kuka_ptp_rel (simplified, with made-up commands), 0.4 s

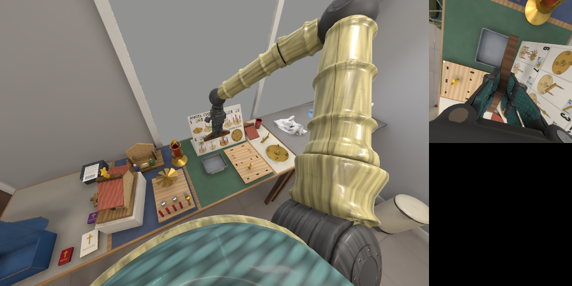R joints 137 43 16 109 -64 -48 -50, 687 -389 241, 0 0 -100, 100 -10 0, 14. Torso joints 793. Base. Camera 120 -42 825, 60 -35 -72, -50 -86 0

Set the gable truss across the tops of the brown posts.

PTP_REL {A1 -2.85, A2 -8.28, A3 7.61, A4 -3.44, A5 5.71, A6 -2.26, A7 4.09}
GRIP(0.0)
